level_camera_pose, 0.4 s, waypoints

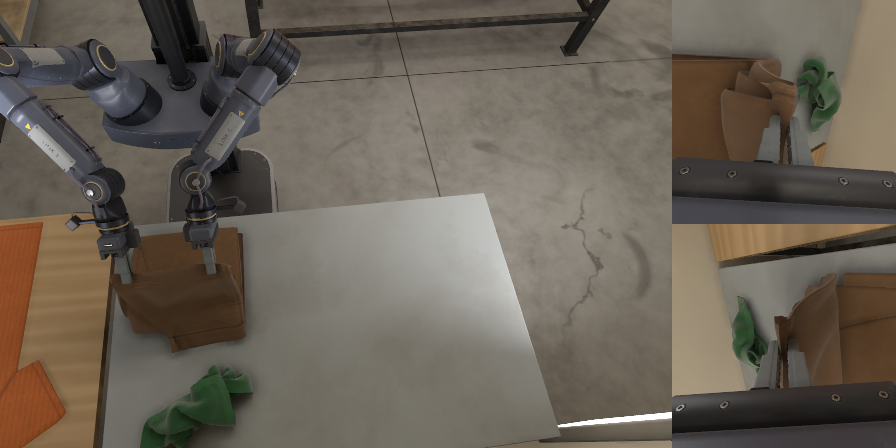R -448 1019 358, 9 74 -66, -10 67 73, 8. L -255 1018 385, 10 74 -66, 10 -67 -74, 7. Base. Camera 1998, 4 89 45, 100 -4 0
R388755339509574434490567573008 L436754346510574434510433426007 B500500500

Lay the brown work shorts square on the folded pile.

R384778370510566425490575565007 L433778377511566425509425435006
